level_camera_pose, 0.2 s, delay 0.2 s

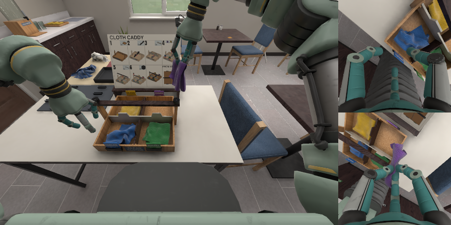R 51 218 484, -21 98 0, 98 21 -1, 2, tips 0 -11 147, 9 5 149, -4 5 146. L -307 349 258, -1 100 0, 27 0 96, 60, tips 0 38 146, 33 -19 146, -33 -19 146. Base. Head 0 48. Camera 536, 0 74 67, 100 0 0
R513554371479598500598521499002t500500500i500500500m500500500 L423587315499600500527500596060t500500500i500500500m500500500 B500500500 E500500

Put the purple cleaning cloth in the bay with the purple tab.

R511555372479598500598521499025t500524485i469483475m525484479 L422588315500600500527500596061t500501500
